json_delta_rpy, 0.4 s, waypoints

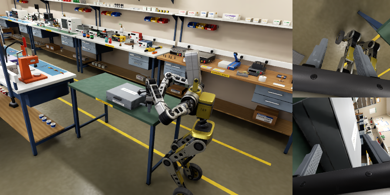R 543 -31 102, 96 -20 -20, 18 -11 98, 79. L 291 339 251, 0 0 -100, 26 -97 0, 51. Base. Camera -231 1607 1019, 36 -82 -44, -90 -42 5

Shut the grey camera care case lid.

{"right": {"position": {"x": -49.1, "y": 5.2, "z": 28.6}, "rotation": {"roll": 0.2, "pitch": -0.1, "yaw": -0.1}, "grip": 0.80}, "left": {"position": {"x": -0.4, "y": 0.7, "z": 0.0}, "rotation": {"roll": -0.1, "pitch": -0.2, "yaw": 0.8}}}
